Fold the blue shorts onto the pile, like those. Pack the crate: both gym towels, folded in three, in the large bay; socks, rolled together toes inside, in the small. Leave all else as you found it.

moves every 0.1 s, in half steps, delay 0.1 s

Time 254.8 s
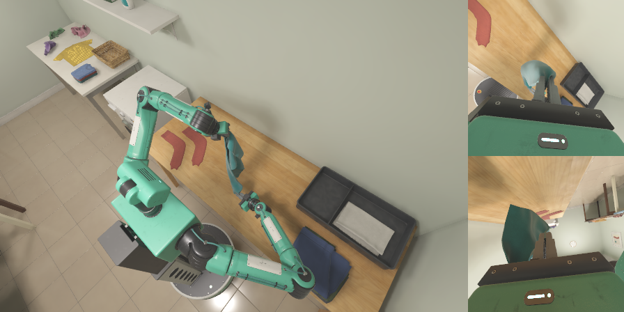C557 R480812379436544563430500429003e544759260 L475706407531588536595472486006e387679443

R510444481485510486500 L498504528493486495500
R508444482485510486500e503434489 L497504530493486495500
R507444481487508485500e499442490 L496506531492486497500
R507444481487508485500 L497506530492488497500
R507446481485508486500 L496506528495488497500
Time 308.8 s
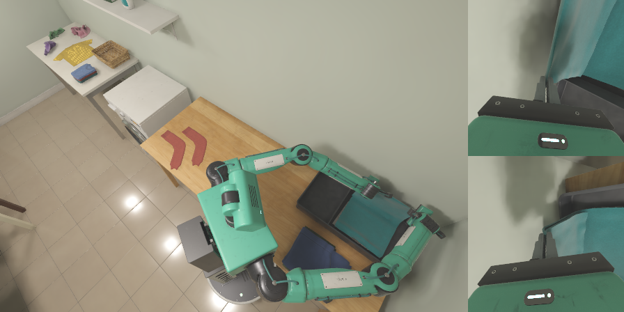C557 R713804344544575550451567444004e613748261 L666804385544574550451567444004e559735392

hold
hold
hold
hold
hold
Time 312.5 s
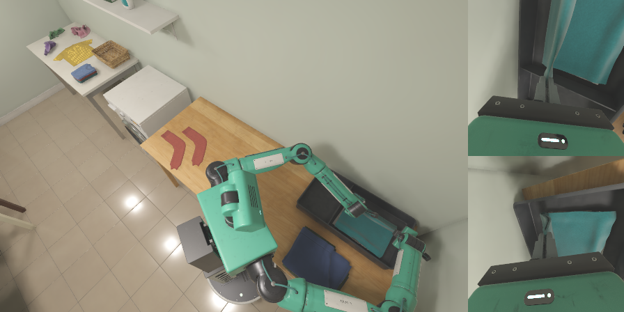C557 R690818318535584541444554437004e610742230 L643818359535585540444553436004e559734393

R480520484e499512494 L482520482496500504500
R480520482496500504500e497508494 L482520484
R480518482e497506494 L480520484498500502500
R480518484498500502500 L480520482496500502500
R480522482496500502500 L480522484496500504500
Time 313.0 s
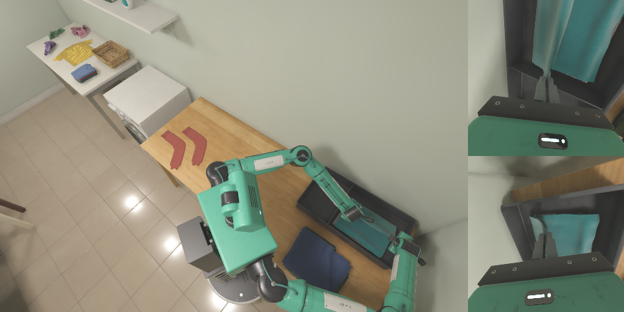C557 R685824313533586538443550435004e608744226 L639824354533586538443551435004e559738392

R482520482496500504500 L482520484
R482522484 L482522484498500502500
R482524484 L482526484498500502500
R482526486 L482526484
R482526486498500502500 L484526484498500502500
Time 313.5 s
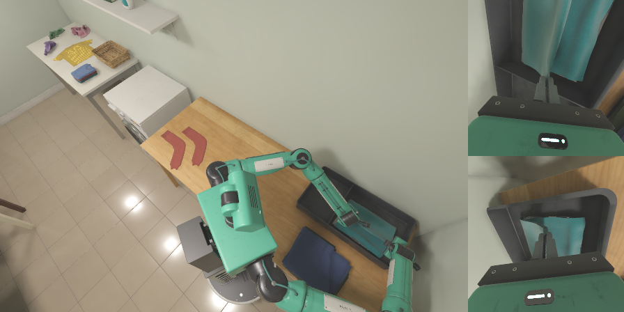C557 R681831308532588536442548434004e607746223 L634831349532588536442548434004e559742390

R482526484 L483528486
R483524486 L483526488
R487520488 L485520488e499530494
R489516491 L487516490e496532500
R489512493 L491514495
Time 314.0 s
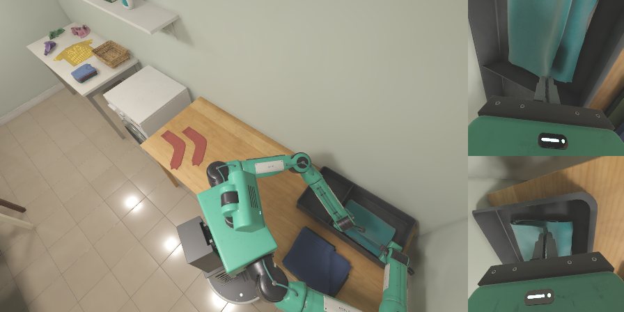C557 R678839304531588536442547434004e606749220 L631839345531588536442547434004e559748388

R489510493 L491512493
R489512493 L491512491
R491512493 L491512493
R493506495 L493506495
hold
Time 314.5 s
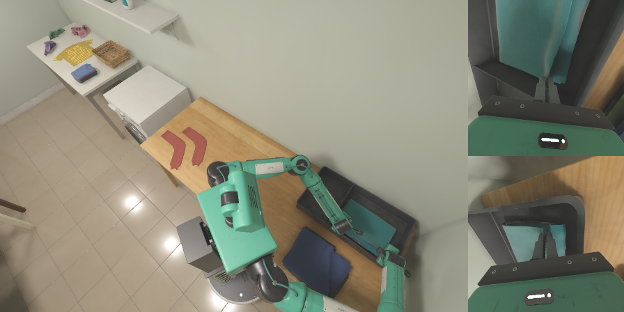C557 R676843302531588536442547434004e605750219 L629843343531588536442547434004e559752387

hold
hold
R494498497 L494500499
R493500495 L492500497
R493500495 L493500495
R493498495 L493500493
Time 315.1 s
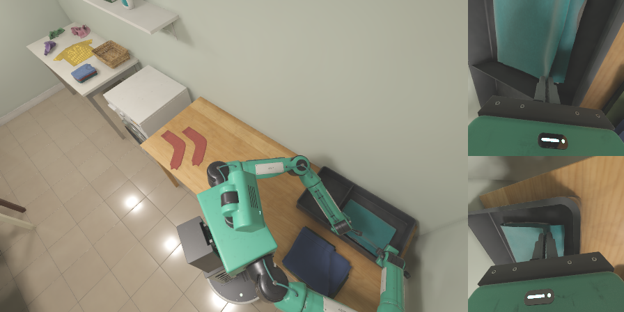C557 R675844301531588536442547434004e605750218 L628843342531588536442547434004e559752387

R494498497
hold
hold
hold
R496496500498500500510 L496498500498500500510
R494496499
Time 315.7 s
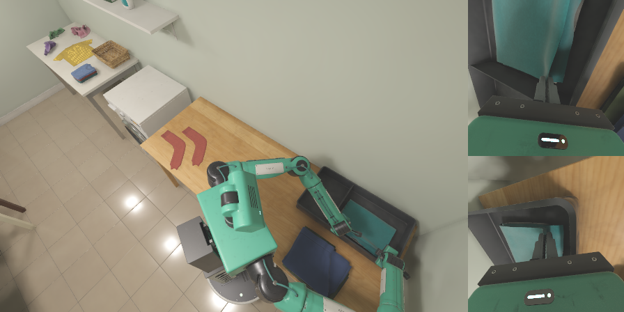C557 R674844300531588536442547434004e604750217 L628844341531588536442547434004e559753387

R494498499 L494496499498500502500
R496498500498500502508 L494496499498500502508
R496496500 L496498500
R494496499 L496498500500500502500
R493494495498500502500 L493494495498500502500
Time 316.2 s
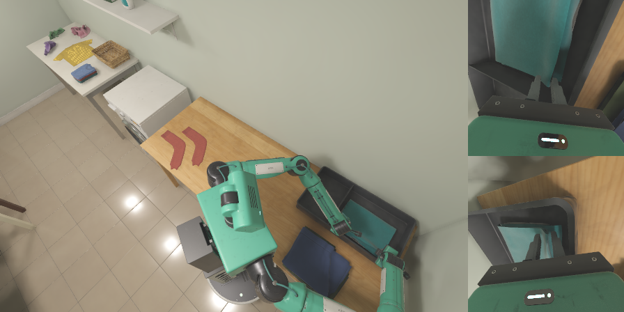C557 R674844300530589534441546433022e605750218 L627844341530589534442546433022e559753387

R489492491498500504500 L491492491498500502500
R487490490496500504500 L489492491498500502500
R489490491 L489492491496500504500
R489488491496500502500 L489490493496500504500
R489486491496500504500e502488502 L489488493496500504500
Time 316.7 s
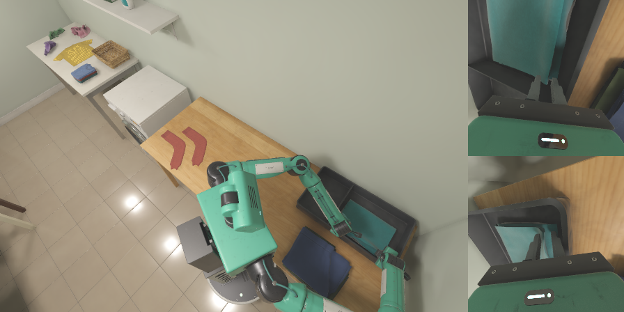C557 R672842298528590532440543432022e604748216 L625842338528590532440543432022e559752388

R491474493495500506500 L489476493496500504500
R493462495493500505503 L491462495493500505503
R492456497493500505500 L492456497493500505500
R492454499493500505500 L496454498493500505503
R494454497493500505500 L494456497493500507500
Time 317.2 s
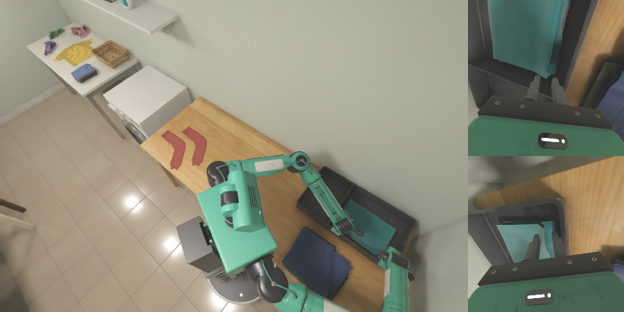C557 R670835296524593527439536430025e604743215 L624835337524593527439537430025e559748391

R492454499493500507508 L492454501493500507506e501474510
R483454512493500507500 L483456512493500505500e497470524
R471454527493500505507 L471456525494500503507e491478543
R466456534494500503500e508474519 L464456534494500503500e486478553
R466456536494500503507 L464456536495500506507
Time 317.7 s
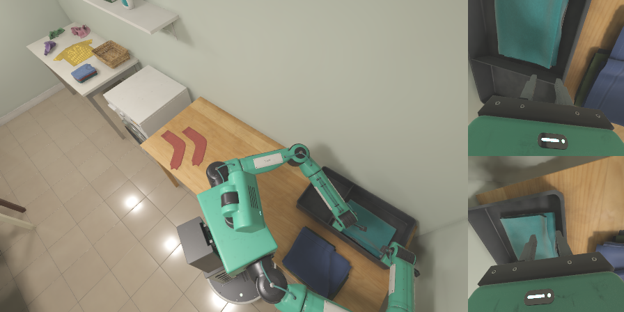C557 R667824297519596522437529428040e604738215 L620824338519596522437529428039e557741398

R466456534495500506500 L466458534495500506500
R464458530495500506506 L464460530493500505507
R466458530495500506500 L466458530493498505500
R464456534493500505507 L464458534495498506507
R464456534493500505500 L464458534495500506500
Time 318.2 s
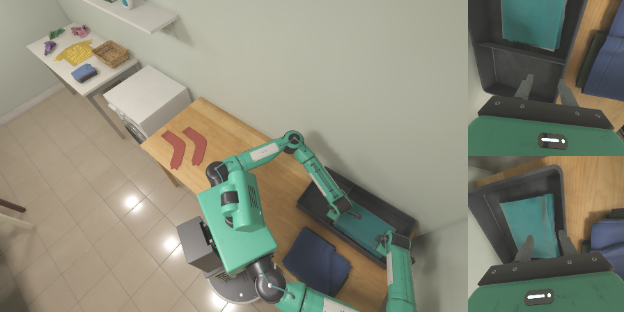C557 R658812306514598517436522427053e606731219 L611812347515598516436522426053e552734413

R468460531496500504500 L468460531495500506500
R480474520498500502500 L480474518e488486521
L491492505e498490502
R498498500e503496508 Le500500498
hold
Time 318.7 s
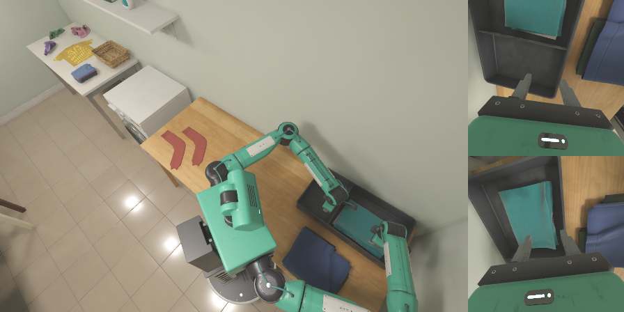C557 R651805312512598513435518426060e607728223 L605805354512598513435518426060e547730421

hold
hold
hold
B499501500
B497504501
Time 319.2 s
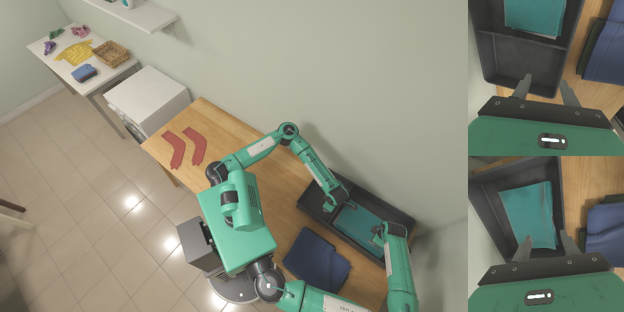C557 R652805312512598513435518426060e607727223 L605805353512598513435518426060e547730421

B495510503
L494496503 B492515505
B488520507
B485525509
B483530511
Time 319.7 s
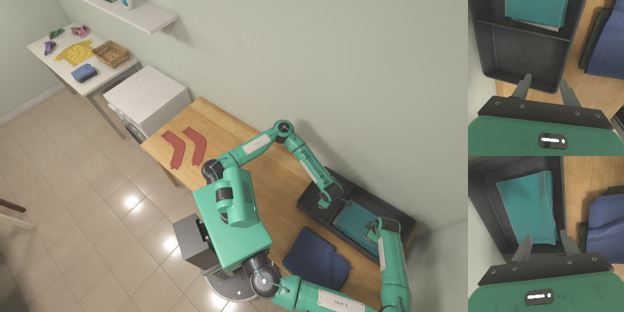C557 R646805319511598513436518425060e602726229 L599805360511598514437518425060e539730426

B480534512
B478538513
B476542515
B473546516
B471549517
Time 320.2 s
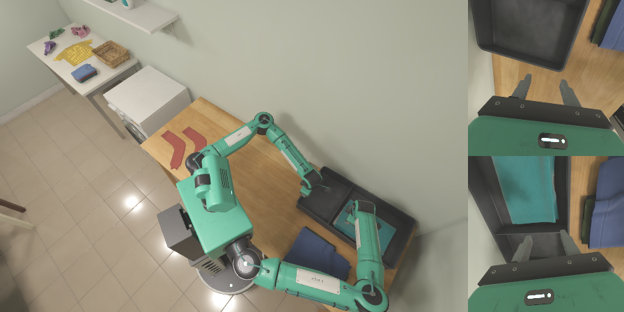C557 R626805340511598514440518422060e587726248 L577805378511598514440518422060e515730442

B469552519
B468555520
B466558520
B465560521
B464560522
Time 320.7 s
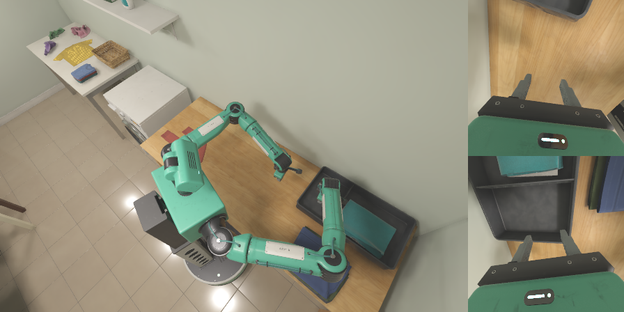C557 R595805370510598515446518418060e563727276 L544805404510598515446518418060e477730464

B463561522
B463562522
B462564522
B463562522
B463562522
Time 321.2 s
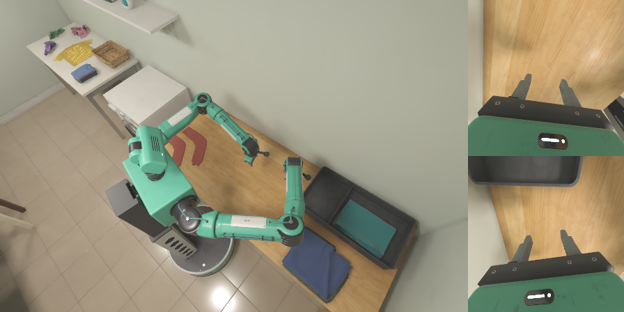C557 R556805402509598515453518414060e532727305 L502805432508598516453518413060e431730485

B464561521
B465560521
B466558521
B467556520
B468554519
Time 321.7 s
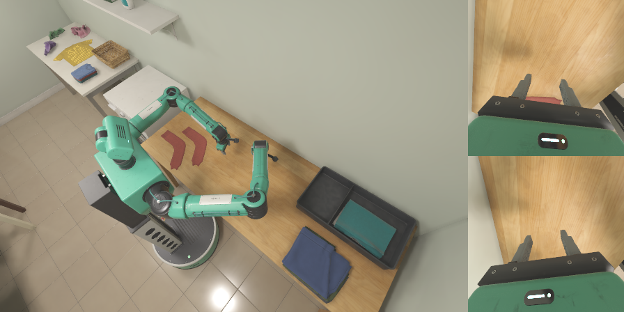C557 R516805430507598516460518410060e500727331 L459805455507598516460518410060e384730503

B470551518
B472546516
B475543515
R502500496 B477540514
B480535512
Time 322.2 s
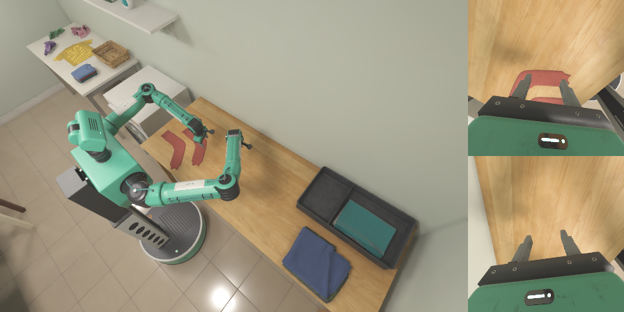C557 R481805450506598516466518408060e472727351 L423805472506598517466518407060e345730514

B482530511
B485526509
B487522508
B490517506
B494511504
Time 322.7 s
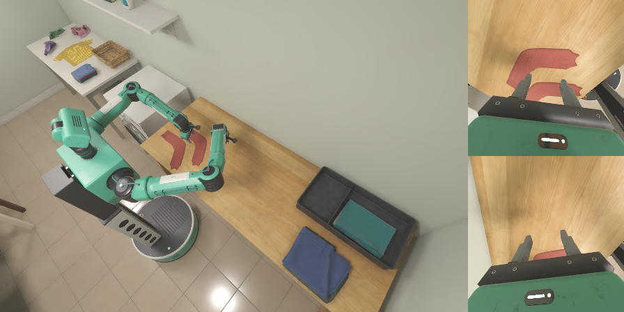C557 R460805461506598517470518406060e455727361 L401805480505598517470518406060e322730519

B497506502
hold
hold
hold
hold
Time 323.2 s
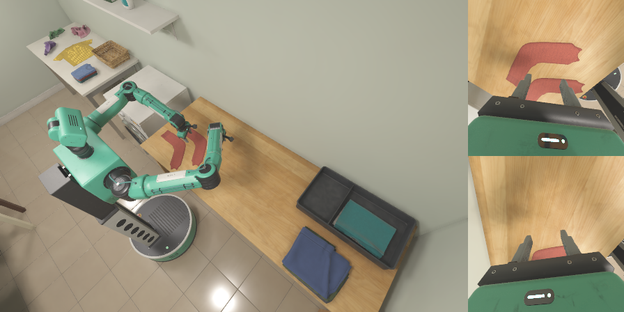C557 R457805463505598517470518406060e451727363 L397805482505598517471518406060e317730520

hold
hold
hold
hold
E507502
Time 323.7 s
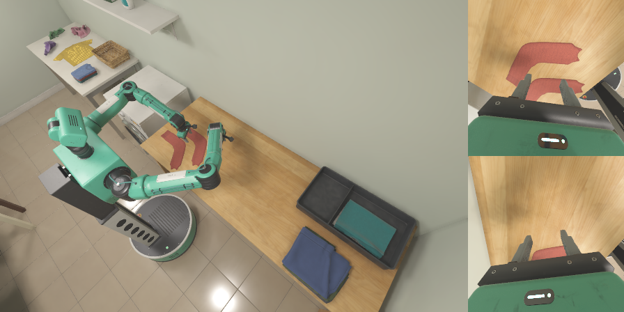C557 R456805463505598517470518406060e451727363 L397805482505598517471518406060e317730520

E528505
E553509
E569511
E562510
E540507
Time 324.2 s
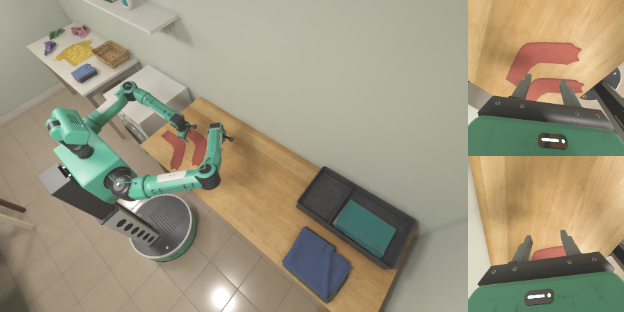C557 R456805463505598517470518406060e451727363 L397805482505598517471518406060e317730520

hold
hold
hold
hold
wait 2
R470512500497498500500 L487510525497486497497
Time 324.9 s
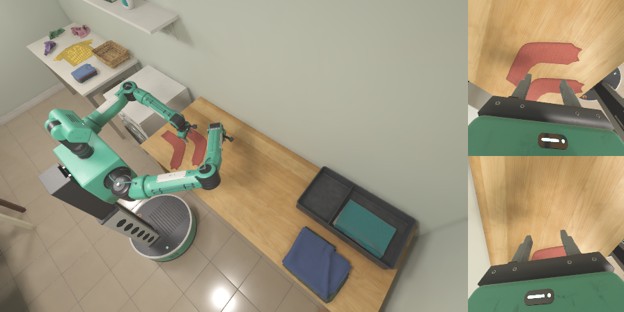C557 R456805463505598517470518406060e451727363 L397805482505598517471518406060e317730520

R442526501494496500497 L477524552495474497500
R430532503494494500500 L474530564493470498500
R432530502494494500500 L475530562493468498500
R433532500496496501500 L475528559493468495500
R435532499496496501497 L475528559493470495496e459520523
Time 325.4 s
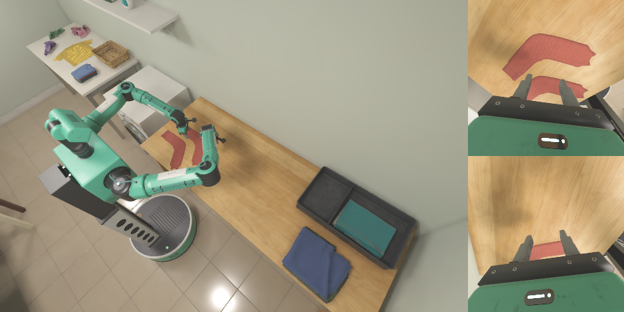C557 R442812464505599512474513404057e451728368 L392812496504599513495513401057e309735526

R433532500493496501500 L475528559495470497500e465518518
R432530502493494501500e497510530 L475528559495470497500e466520516
R433532500494494500500e493512541 L474530561495470497500
R435532502494496500496e492508545 L475528562495468497497
R435532502494496500500 L475526559493468495500
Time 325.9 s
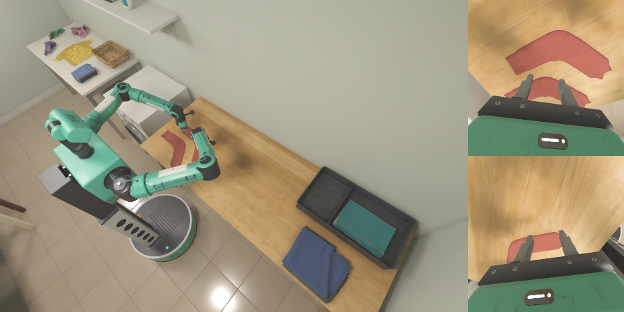C557 R424822464504600507478508403050e450731377 L386820513504600508524507403050e298740532

R436532500496496501500 L475530557495470497500
R448534501496496501500 L479536548494472500500
R459538502497494503500 L482542540496472501500
R464540502497494503500 L482546534497472503500
R466540504497496503497 L482546534497472503497
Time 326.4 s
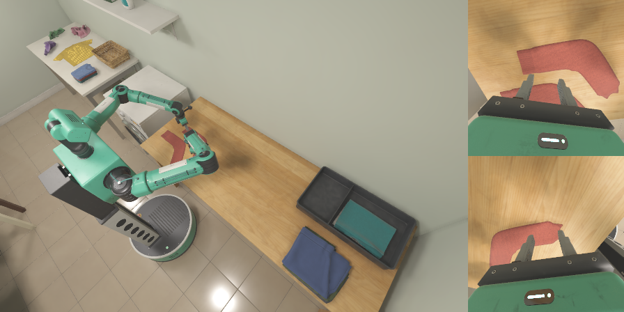C557 R410832464503600503483503402050e447736387 L380830526503600504550502414050e290747534

R464542502497496503500 L481546533496470501500
R464540502499496501500 L480546534496470501500
R464540502499496501500 L481546536497472503500e503528495
R469538504499496501500 L484544533497474503500e505524493
R480522502500496503500 L490524519499484501500
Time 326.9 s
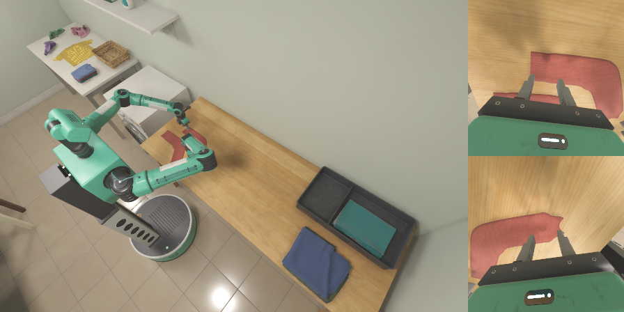C557 R401844466501600500487500401047e444744395 L375844536500600500572500431047e288754534

R493506498 L496506504
R497498497500500500500 L499496499501500499500
hold
R499500499 L499500499
R500512500 L500512497
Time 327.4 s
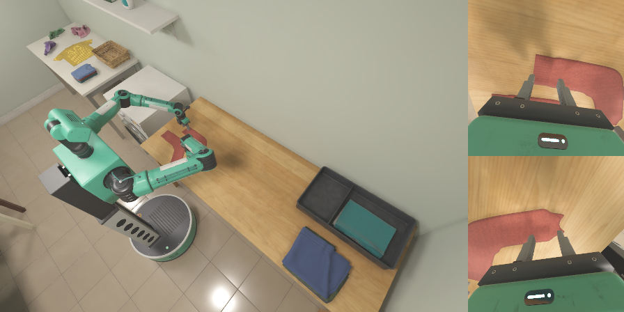C557 R399846466500600500488500401047e443746397 L375846538500600500575500434047e288756533

R500526497 L502526493
R500532497 L502530493
R499530499 L500528494
R499520499 L502520496
R499510499 L500512497
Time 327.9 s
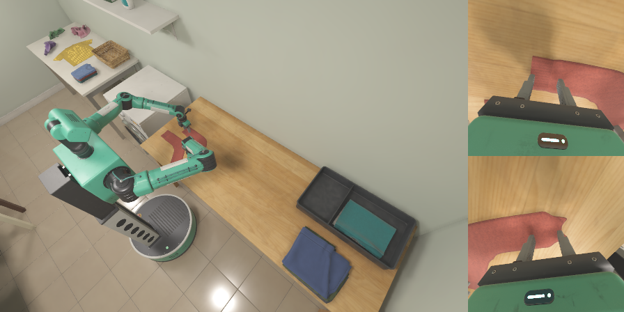C557 R400853466500600500488500401047e442750398 L375853537500600500575500434047e290760532

R499508499 L499508499
R497508497 L497508497
R499508499 L499508499
R499506499500500500497 L499508499
R499504499500500500496 L499504499
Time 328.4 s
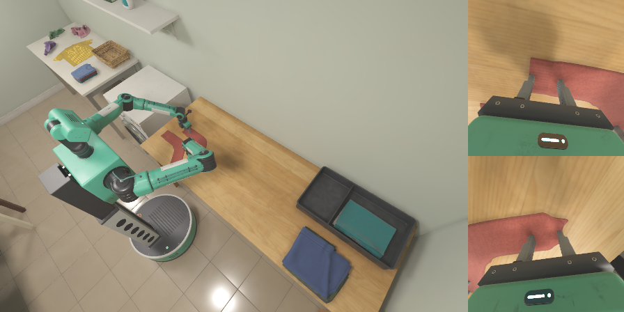C557 R399856466500600500488500401047e442752399 L375856537500600500575500434047e290762531

L499500499500500500497
R500504497500500500503 L499502499500500500496
L499502499500500500490
hold
L499500499500500500510
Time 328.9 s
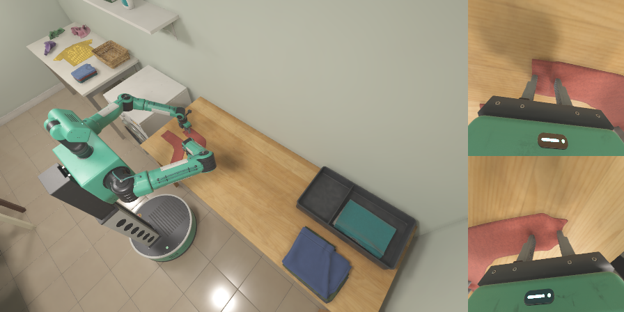C557 R399856466500600501488501401046e442752398 L375856537500600500575500434036e291762531

hold
hold
hold
R500504497500500500494 L497502500500500500493
R500504497500500500490 L499504501500500500490
hold
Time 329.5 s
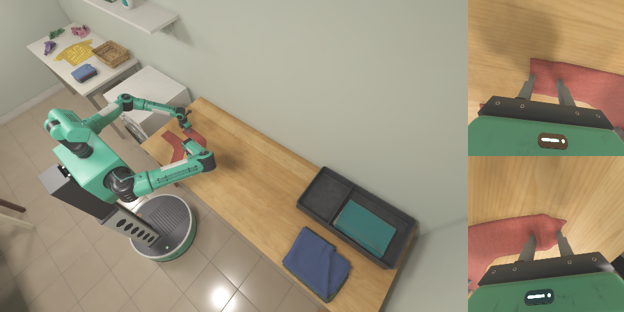C557 R399856466500600501488501401040e442752398 L375856537500600500575500434039e291762531

R499504499497500500497 L499504499499500499497
hold
hold
R500504497500500500497 L499504499500500500496
hold
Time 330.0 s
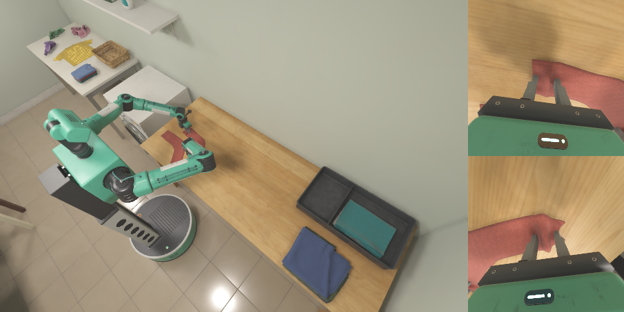C557 R399856466500600500488500401033e442752399 L375856537500600500575500434034e291763531

hold
R500504497500500500494 L499504499500500500495
hold
hold
R500504497497500500495 L499504499500500500494
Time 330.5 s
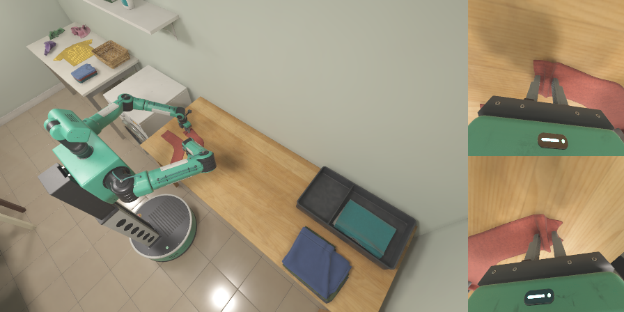C557 R399856466500600501488501401024e442752398 L375856537500600500575500434025e291762531

hold
hold
R499504496500502500495 L499504499499500499495
hold
hold
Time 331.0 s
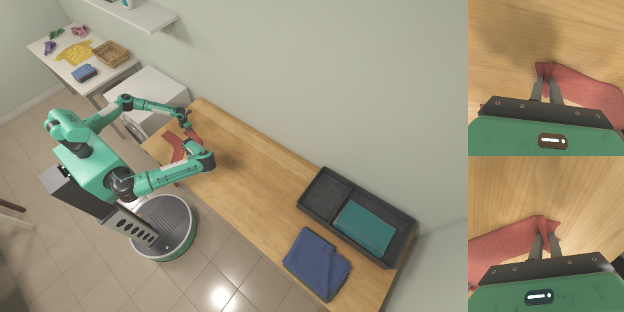C557 R399856466500600500487500401015e442752399 L375856537500600500575500434015e291763531

hold
R500504497500500500495 L499504499500498500495
hold
L497504497500500500500
hold
R499504496497500500497 L497504500500500500497
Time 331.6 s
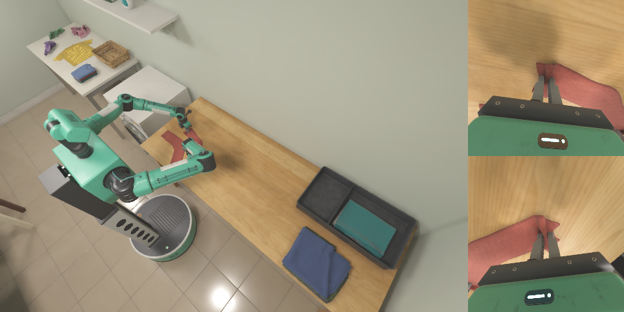C557 R399856466500600501487501401010e442752398 L375856537500600500575500434010e291763531

hold
L497504500500500500503
hold
R500504497500500500495 L497504500500500500495
hold
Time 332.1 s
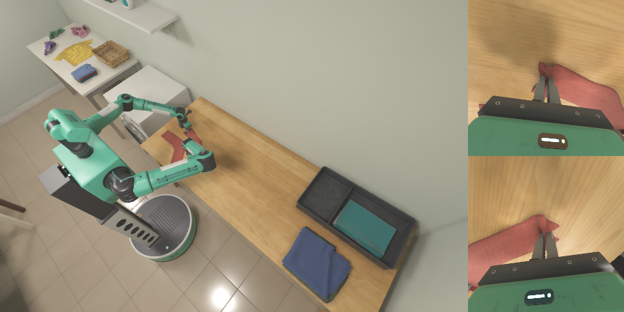C557 R399856466500600500487500401005e442752399 L375856537500600500575500434006e291763531

hold
hold
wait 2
R496490498 L495488497
R491474502 L492472494
R490462506 L492460494
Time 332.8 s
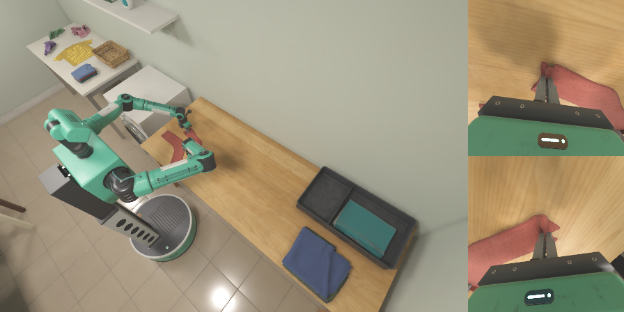C557 R399855466500600500487500401003e442752398 L375856537500600500575500434003e290762531

R487460506 L492458491
R487462503 L492460491
R488464505 L491462492
R478468506 L481468493
R468472507 L468472494
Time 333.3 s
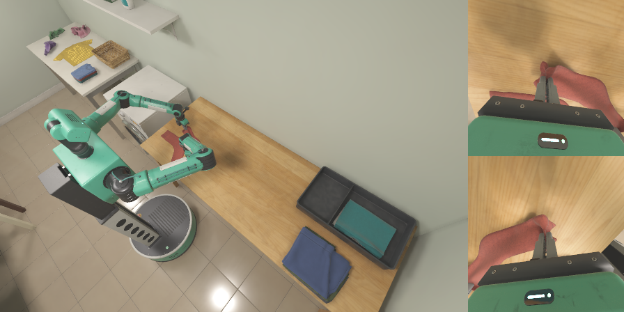C557 R396845468500600500487500401003e442747399 L373845535500600500575500434003e286757534

R464472505 L459472496
R463474503 L459472496
R464474505 L461474495
R464474505 L462474493
R464474505 L461474495
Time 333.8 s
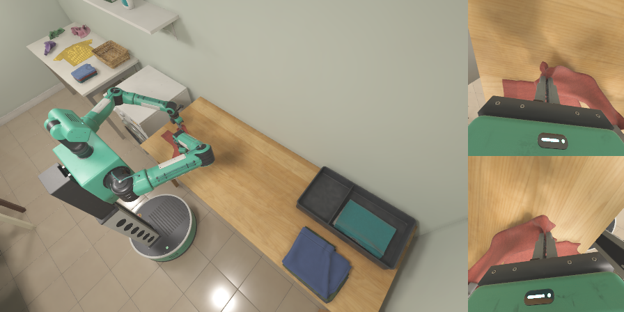C557 R387838470500600500487500401003e440744404 L363838534501600500575500434003e275752537

R464474505 L461474495
R464474505 L461474495
R466476504 L463476495
R468484497 L466484492e477486504
R472494490e494500511 L472494490
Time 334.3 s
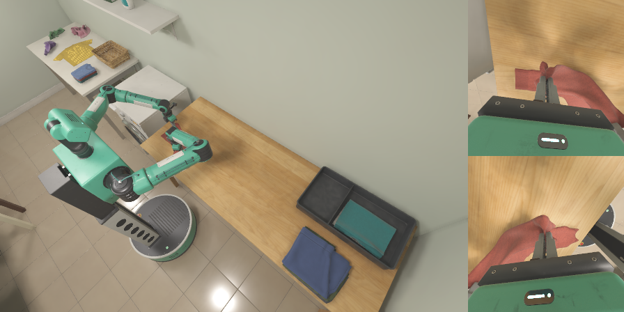C557 R379832471500600500487500401003e437741409 L354832533500600500575500434003e264749539

R475498487e494496511 L475498487
R477496489 L475496487
R484500491 L484500491
hold
L500498497
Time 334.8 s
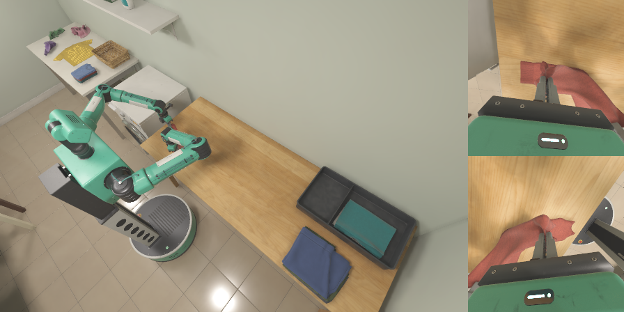C557 R371831469500600500487500401003e435741412 L346831531501600500575500434003e258747539

L500498497
hold
hold
R500500497 L500498497
R502500496 L502498496
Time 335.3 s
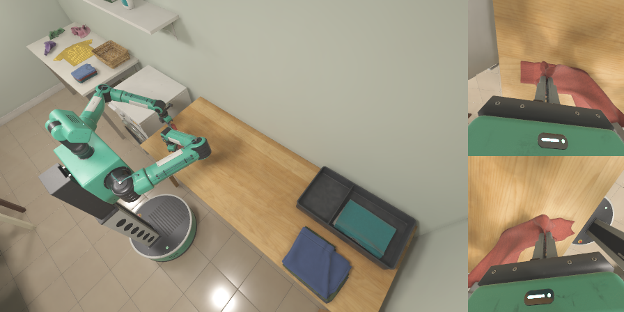C557 R371831469500600500487500401003e435741412 L346831531500600500575500434003e258747539

hold
hold
hold
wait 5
R492504494 L492504494
R484510491 L485510492
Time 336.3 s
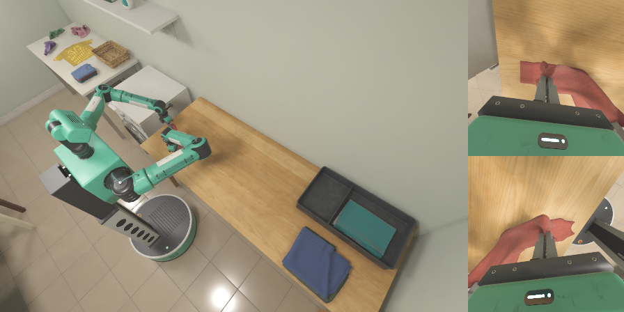C557 R371831469500600500487500401003e436741412 L347831531500600500575500434003e259747539

R481514490 L481514490
R482514492 L481512490
R484512491 L484512491
R484512491 L484512491
R484516491 L484516491
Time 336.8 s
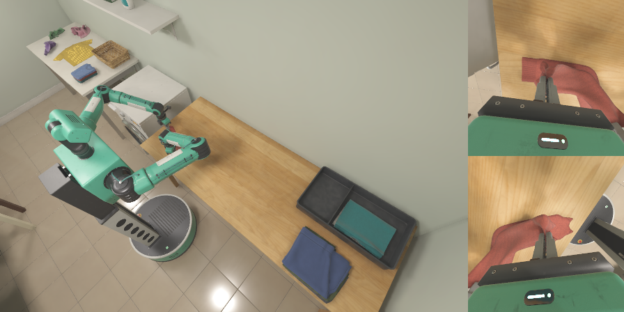C557 R366835467500600500487500401003e434744414 L342835529500600500575500434003e255748539

R485518492 L485518492
R486520494 L488520492
R489520494 L489518494
R488520492 L488518492
R488520492 L488520492
